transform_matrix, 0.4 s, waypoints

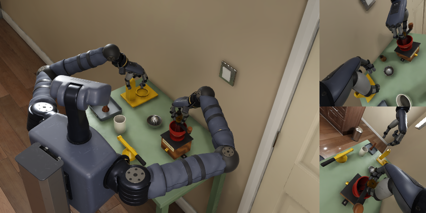R 557 -61 202, 0 -1 -100, 6 100 -1, 21, tips 15 29 124, 24 64 125, 6 65 125, -10 40 59, -21 41 54. L 550 185 258, 0 0 -100, -85 53 0, 40, tips 14 -19 124, 23 -74 125, 6 -74 125, -10 -41 66, -21 -40 59. Base. Camera -521 -722 1449, 59 42 -68, 62 -78 5
right matrix: -0.998 0.056 -0.004 0.557 0.056 0.998 -0.009 -0.061 0.004 -0.009 -1.000 0.202; gripper: 0.021; thumb: 0.015 0.029 0.124; index: 0.024 0.064 0.125; middle: 0.006 0.065 0.125; ring: -0.010 0.040 0.059; little: -0.021 0.041 0.054
left matrix: -0.525 -0.851 0.002 0.550 -0.851 0.525 -0.002 0.185 0.000 -0.003 -1.000 0.258; gripper: 0.040; thumb: 0.014 -0.019 0.124; index: 0.023 -0.074 0.125; middle: 0.006 -0.074 0.125; ring: -0.010 -0.041 0.066; little: -0.021 -0.040 0.059
base: 0.000 0.000 0.000

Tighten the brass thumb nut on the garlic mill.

right matrix: -0.745 0.667 -0.002 0.559 0.667 0.745 -0.004 -0.061 -0.002 -0.004 -1.000 0.203; gripper: 0.006; thumb: 0.017 0.053 0.116; index: 0.022 0.053 0.121; middle: 0.006 0.055 0.121; ring: -0.011 0.042 0.057; little: -0.021 0.041 0.052
left matrix: -0.525 -0.851 0.002 0.550 -0.851 0.525 -0.002 0.186 0.001 -0.003 -1.000 0.258; thumb: 0.015 -0.018 0.124
